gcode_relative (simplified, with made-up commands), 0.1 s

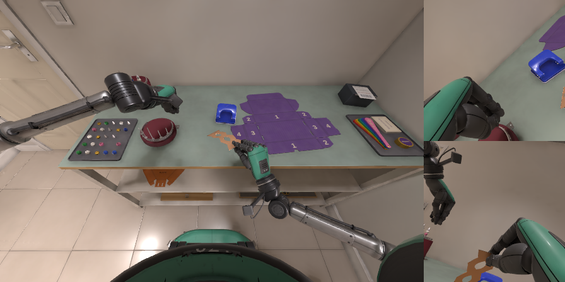R 415 -81 905, 79 52 -32, 39 -2 92, 0, tips 14 41 126, 16 53 126, 7 45 63, -10 43 56, -22 42 51. L 528 137 962, 22 -6 -97, -95 20 -23, 0, tips 12 -45 122, 23 -50 126, 3 -52 126, -12 -51 122, -27 -53 109. Base. Head 0 46. Camera 127 0 1302, 61 0 -79, 0 -100 0

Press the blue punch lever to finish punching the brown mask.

M100 (base) -2.2 6.9 0.0
